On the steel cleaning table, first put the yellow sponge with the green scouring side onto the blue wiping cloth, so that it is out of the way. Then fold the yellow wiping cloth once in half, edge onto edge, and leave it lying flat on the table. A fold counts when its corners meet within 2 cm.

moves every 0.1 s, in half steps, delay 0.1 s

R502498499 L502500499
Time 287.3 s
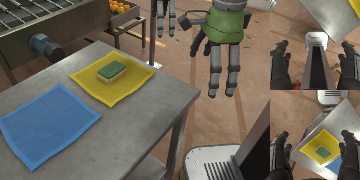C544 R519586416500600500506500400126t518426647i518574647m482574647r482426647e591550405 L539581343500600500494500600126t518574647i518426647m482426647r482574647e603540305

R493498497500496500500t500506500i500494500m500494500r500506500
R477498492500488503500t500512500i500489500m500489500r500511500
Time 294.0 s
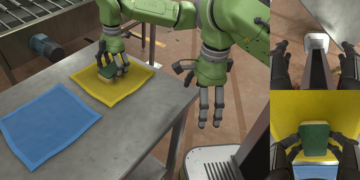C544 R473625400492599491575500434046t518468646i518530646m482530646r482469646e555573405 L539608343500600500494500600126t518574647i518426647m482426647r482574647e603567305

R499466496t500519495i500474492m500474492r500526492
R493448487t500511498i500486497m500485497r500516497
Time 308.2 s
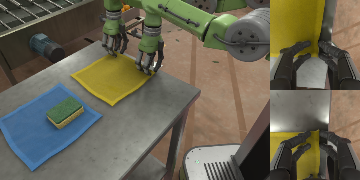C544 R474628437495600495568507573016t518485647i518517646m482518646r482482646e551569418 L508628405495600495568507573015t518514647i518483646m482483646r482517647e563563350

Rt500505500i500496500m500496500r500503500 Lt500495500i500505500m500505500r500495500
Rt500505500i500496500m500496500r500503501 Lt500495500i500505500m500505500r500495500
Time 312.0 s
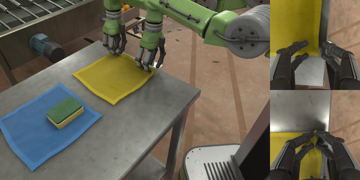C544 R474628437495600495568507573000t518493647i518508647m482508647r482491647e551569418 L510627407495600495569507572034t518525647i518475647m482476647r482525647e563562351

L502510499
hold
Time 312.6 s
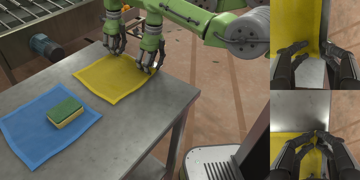C544 R474628437495600495568507573000t518493647i518508647m482507647r482491647e551569418 L509628408495600495569507572028t518522647i518478647m482478647r482522647e563562351

Lt500494500i500506500m500505500r500495500
Lt500495500i500506500m500505500r500495500
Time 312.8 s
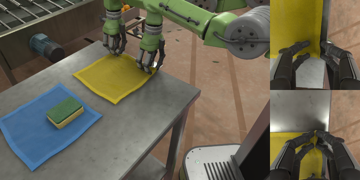C544 R474628437495600495568507573000t518493647i518508647m482508647r482491647e551569418 L509628408495600495569507572021t518518647i518481647m482481647r482520646e563562351

Lt500495500i500506500m500505500r500495500
Lt500495500i500506500m500505500r500495500
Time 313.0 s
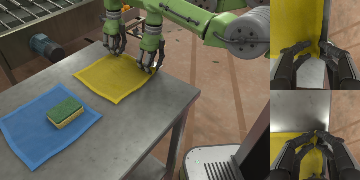C544 R474628437495600495568507573000t518493647i518508647m482508647r482491647e551569418 L509628407495600495569507572016t518516647i518484647m482483646r482517646e563562351

Lt500495500i500506500m500505500r500495500
Lt500495500i500506500m500504500r500495500
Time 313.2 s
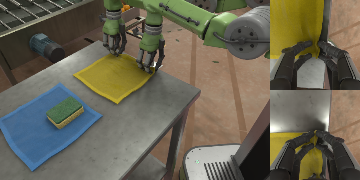C544 R474628437495600495568507573000t518493647i518508647m482508647r482491647e551569418 L509628407494600495569507572010t518513647i518487647m482486646r482515647e563562351

Lt500495500i500506500m500504500r500495500
Lt500495500i500506500m500504501r500495500
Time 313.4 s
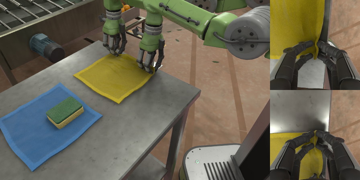C544 R474628437495600495568507573000t518493647i518508647m482508647r482491647e551569418 L509628407494600495569507572005t518511647i518489647m482488646r482512647e563562351

Lt500494500i500506500m500504501r500495500
Lt500493499i500501499m500504500r500495500
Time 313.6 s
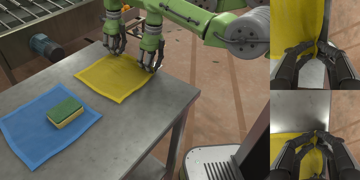C544 R474628437495600495568507573000t518493647i518508647m482508647r482491647e551569418 L509628407494600495569507572004t518510648i518490648m482490647r482509647e563562351

Lt500494499m500506500r500494500
Lt500498498r500493499
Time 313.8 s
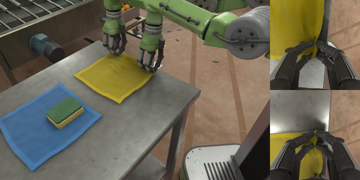C544 R474628437495600495568507573000t518493647i518508647m482507647r482491647e551569418 L509627407494600495569507572003t518507648i518488647m482491648r482508648e563562351

Lm500502499r500493499
Lt500493497i500508497m500508496r500491496
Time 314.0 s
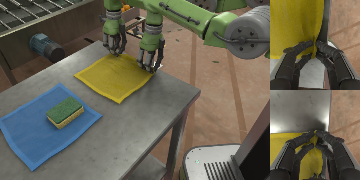C544 R474628437495600495568507573000t518493647i518508647m482507647r482491647e551569418 L509627407494600495569507572004t518508647i518488647m482491648r482508648e563562352

Lt500483493i500521490m500522489r500478488
Lt500475487i500532482m500533480r500467479
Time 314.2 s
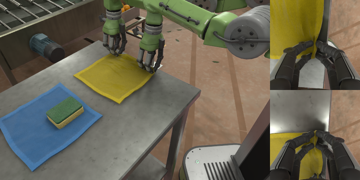C544 R474628437495600495568507573000t518493647i518508647m482508647r482491647e551569418 L509628407495600495569507572001t518506647i518489647m482490647r482507648e562562352

Lt500474484i500536477m500537476r500464475
hold
Li500536478
hold
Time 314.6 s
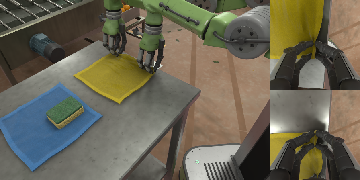C544 R474628437495600495568507573000t518493647i518508647m482508647r482491647e551569418 L509628407494600495569507572000t518505647i518489647m482491647r482507647e563562352

hold
R497486492 L499486491
R491466484 L491468484
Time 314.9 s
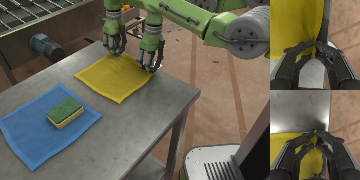C544 R473626436495600495568507573000t518493647i518508647m482507647r482491647e550569418 L509626407495600495569507572000t518505647i518489647m482491647r482507647e563562351

R485450476500498500500 L485452479
R482444471 L483446473500498500500
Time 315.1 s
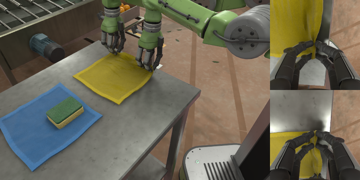C544 R471621434495600495567507574000t518493647i518508647m482507647r482491647e549567417 L507621405495600495569507572000t518505647i518489647m482491647r482507647e562561350

R477440465500498500500 L477440465
R468436456500498500500 L469438458500496500500
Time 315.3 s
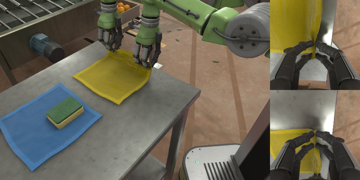C544 R469616431495600495567507574000t518493647i518508647m482507647r482491647e547564416 L505616402495600495569507572000t518505647i518489647m482491647r482507647e561558348

R460448445500496500500 L460448448500494500500
R451464436500496500500 L454464440499494498500
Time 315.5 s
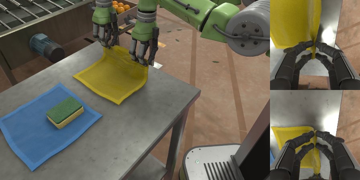C544 R463609424496600495565507575000t518493647i518508647m482507647r482491647e543560415 L499609395495600496567507574000t518505647i518489647m482491647r482507647e559556346

R448488432500496500500 L450488435499494498500
R448506432500496500500 L449508433
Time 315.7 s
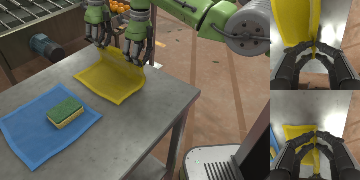C544 R457609417496600495564507576000t518493647i518508647m482507647r482491647e538557412 L493609388496600495565507575000t518505647i518489647m482491647r482507647e557555344

R453526435 L451530436500496500500
R458540442500498503500 L459540443500496500500
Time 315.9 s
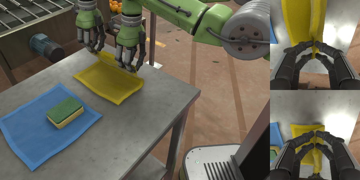C544 R452612410497600495564506577000t518493647i518508647m482507647r482491647e533556410 L488613382496600495564506576000t518505647i518489647m482491647r482507647e554556341

R467542455500498503500 L468540456498496501500
R477536465 L476534468
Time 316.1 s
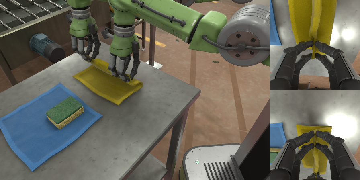C544 R449616407497600495563506577000t518493647i518508647m482507647r482491647e529555407 L485616379496600495564506577000t518505647i518489647m482491647r482507647e552557339

R483530473 L484530475
R486526478 L486524478
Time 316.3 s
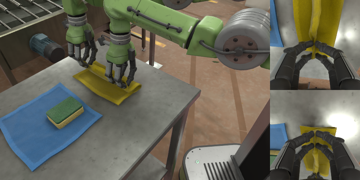C544 R447619404496600495563507577000t518493647i518508647m482507647r482491647e527555406 L483620376496600494563507577000t518505647i518489647m482491647r482507647e551559338

R492514486 L492514486
hold
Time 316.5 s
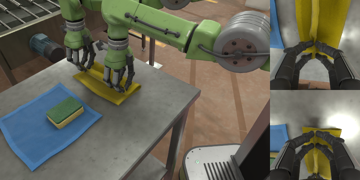C544 R446621402496600494563507577000t518493647i518508647m482507647r482491647e526555405 L482622374496600494563507577000t518505647i518489647m482491647r482507647e551559337

L503500498
hold
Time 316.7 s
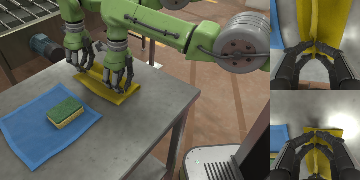C544 R446621402496600494563507577000t518493647i518508647m482507647r482491647e526555405 L482622374496600494563507577000t518505647i518489647m482491647r482507647e551559337

hold
hold
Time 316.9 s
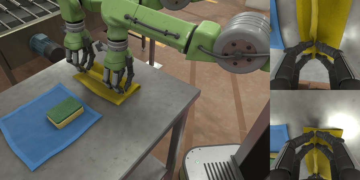C544 R446621402496600494563507577000t518493647i518508647m482507647r482491647e526555405 L482622374496600494563507577000t518505647i518489647m482491647r482507647e551559337

R502500499t500522487i500468479m500468479r500533479 Lt500478487i500532481m500533480r500468479
R500502497t500508494i500485491m500486491r500516491 L500502497t500493494i500516491m500516491r500486490
R496506488t500491499i500507498m500507498r500494498 L493506487t500511499i500496499m500494499r500508498
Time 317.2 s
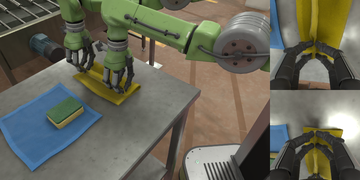C544 R445622402496600494563507577000t518492647i518508647m482508647r482491647e526555405 L482622374496600494563507577001t518506647i518489646m482491647r482507647e551559337

R488508477t500485500i500515500m500515500r500486500 L485508476t500517500i500488500m500486500r500516499
R478506466t500484501i500518501m500517501r500484501 L477506465t500517501i500485501m500483501r500517501
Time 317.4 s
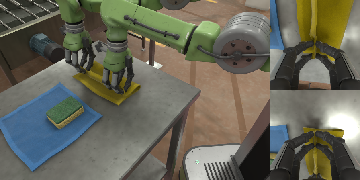C544 R444623400496600494563507577011t518485646i518512645m482513645r482487645e524554404 L480623372496600494563507577012t518514646i518487645m482487645r482512645e550559336

R473498463t500490501i500513501m500513501r500488501 L475498462i500489501m500488501r500512501
R482476471t500498500i500505500m500505500r500496500 L482476471t500503500i500496500m500496500r500504500
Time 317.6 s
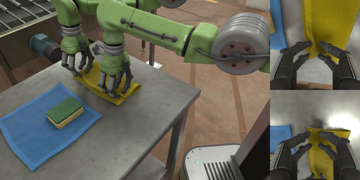C544 R442624398496600494563507577028t518477647i518521646m482522647r482479647e520550402 L478623369496600494563507577028t518523647i518478646m482478646r482521646e548559335

R494454485i500500501m500500499 L491456484t500499500
R505450496i500499500m500499500 L501452494m500501500
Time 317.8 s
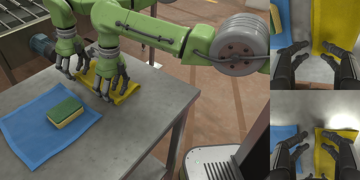C544 R439621395496600495563507577032t518476647i518524646m482524647r482476647e519547402 L475620367496600495563507577032t518524647i518476646m482476646r482523646e547557334

R508458501m500499500 L507460500
R507476503 L506476501
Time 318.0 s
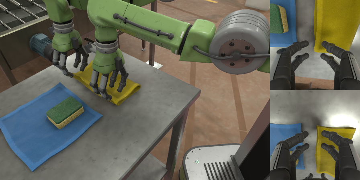C544 R440615395495600495563507577030t518477646i518523647m482524646r482476647e520547402 L476615367495600495563507577031t518523647i518477646m482477646r482523646e548556334

hold
hold
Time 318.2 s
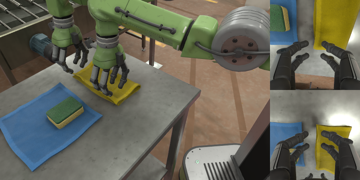C544 R440614395495600494563507577030t518477646i518523646m482523646r482476646e520546402 L476614367495600494563507577030t518523647i518477646m482477646r482523646e547555334

hold
R514488509t500497500i500503500m500503500r500497500 L513490511t500503500i500497500m500497500r500503500
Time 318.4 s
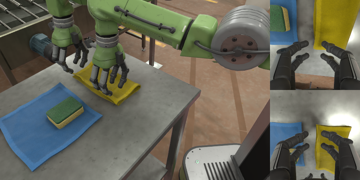C544 R439614395496600494563507577030t518477646i518523646m482523646r482476646e520546402 L475614367496600494563507577030t518523647i518477646m482477646r482523646e547555334

R525478524t500491500i500509500m500509500r500492500 L525478524t500509500i500492500m500491500r500509500
R539468541t500486500i500514500m500514500r500486500 L538468539t500514500i500486500m500486500r500514500
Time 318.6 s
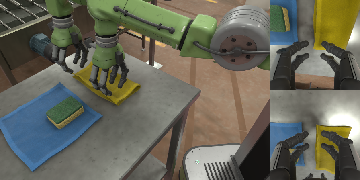C544 R441613397495600495563507577033t518475647i518524646m482524646r482475647e522548403 L477613368496600495563507577033t518525647i518475646m482476646r482524646e549555335

R545462549t500483500i500517500m500517500r500483500 L545462549t500517500i500483500m500483500r500517500
R549460554t500483500i500518500m500518500r500482500 L547460555t500517500i500482500m500482500r500518500
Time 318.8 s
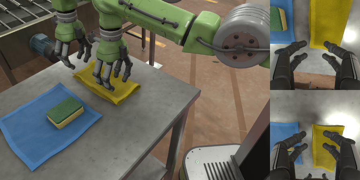C544 R446608403495600494563508577056t518463647i518535647m482536647r482464647e527551406 L482608374495600494563507577056t518537647i518465646m482465647r482535646e551554337

R545460551 L543460553
R536468543m500507500 L537470540r500507500
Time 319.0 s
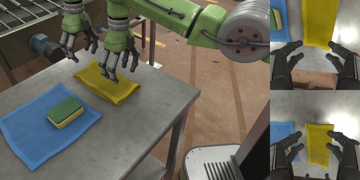C544 R451604408495600494563508577075t518454647i518545647m482546647r482455647e531552408 L487604380495600494563508577076t518546647i518455647m482455647r482545646e553552340

R526478528 L527478527
R515488514 L514488512
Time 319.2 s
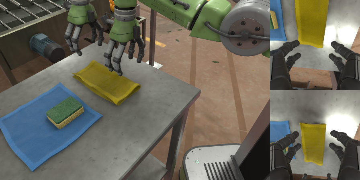C544 R453602412495600494563508577079t518452647i518548647m482548647r482452647e533552410 L490602384495600494563508577079t518548647i518452646m482452647r482547646e554551341

hold
hold
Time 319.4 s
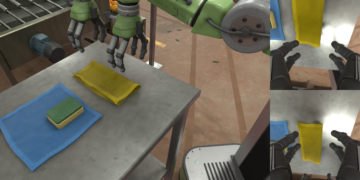C544 R454601413495600494563508577080t518452647i518548647m482548647r482452647e533551410 L490601384495600494563507577080t518548647i518452646m482452647r482547646e554551342

hold
R503498498
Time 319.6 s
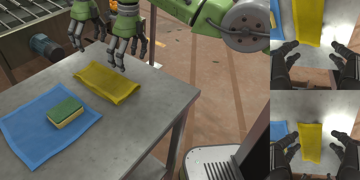C544 R454601413496600494563507577080t518452647i518548647m482548647r482452647e533551410 L490601384496600494563507577080t518548647i518452646m482452647r482547646e554551342

hold
hold
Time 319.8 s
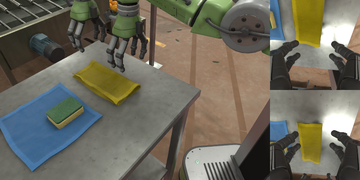C544 R454601413496600494563507577080t518452647i518548647m482548647r482452647e533551410 L490601384496600494563507577080t518548647i518452646m482452647r482547646e554551342

L503498498
hold
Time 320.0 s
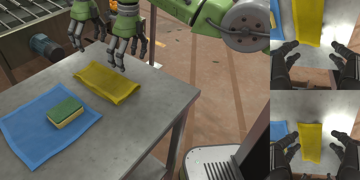C544 R454601413496600494563507577080t518452647i518548647m482548647r482452647e533551410 L490601384496600494563507577080t518548647i518452646m482452647r482547646e554551342

hold
hold
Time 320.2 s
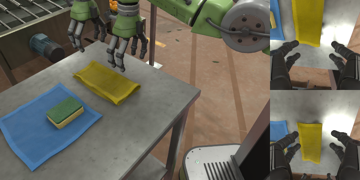C544 R454601413496600494563507577080t518452647i518548647m482548647r482452647e533551410 L490601384496600494563507577080t518548647i518452646m482452647r482547646e554551342

hold
hold
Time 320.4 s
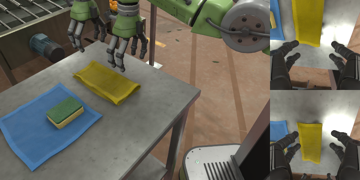C544 R454601413496600494563507577080t518452647i518548647m482548647r482452647e533551410 L490601384496600494563507577080t518548647i518452646m482452647r482547646e554551342

done
